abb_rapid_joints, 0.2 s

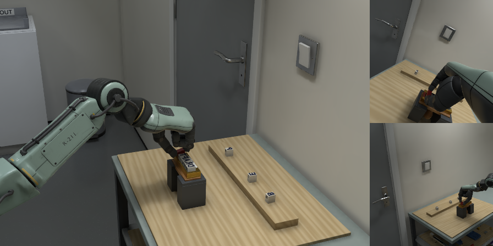R joints -19 -6 124 -13 -67 29, 559 146 124, 26 17 -95, 96 -13 24, 5, tips 20 41 148, 21 75 150, 9 54 76, -14 52 67. Torso joints 694. Base. Camera 151 -805 676, 37 83 -42, 91 -40 1
MoveAbsJ [-19.2,-5.7,123.8,-12.9,-67.4,29.0], vmax, fine, tool0;
g_MoveTo 4.9;
Set_thumb [19.9,40.5,148.4];
Set_index [21.2,74.7,149.7];
Set_middle [8.6,54.3,75.6];
Set_ring [-14.2,51.8,67.2];
Set_torso [694.5];
Set_base [0.0,0.0,0.0];

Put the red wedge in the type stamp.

MoveAbsJ [-18.3,-3.6,123.6,-10.8,-72.5,27.8], vmax, fine, tool0;
g_MoveTo 0.0;
Set_thumb [20.8,48.9,146.2];
Set_index [22.3,66.8,147.6];
Set_middle [8.6,53.9,75.8];
Set_ring [-14.2,51.9,67.2];
Set_base [-0.2,0.0,0.0];
